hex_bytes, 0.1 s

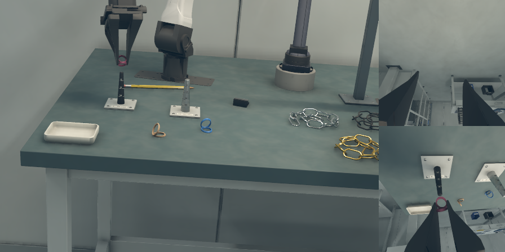R -121 310 1180, 11 87 -48, 98 -1 22, 17. L 472 296 771, -5 89 -46, 97 -7 -23, 75. Camera 412, 2 36 93, 100 -7 0

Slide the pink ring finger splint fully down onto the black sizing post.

8107F08238118107FECF2800800800800800800000
